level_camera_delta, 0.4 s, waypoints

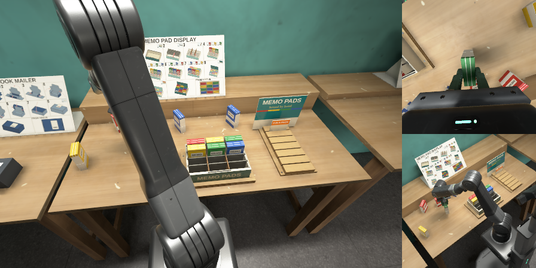R -268 533 592, -1 100 0, -97 -1 23, 30. Base. Head -6 44. Camera 698, 0 70 72, 100 0 0

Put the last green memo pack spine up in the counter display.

R601453454501557502494 B500500500 E500500
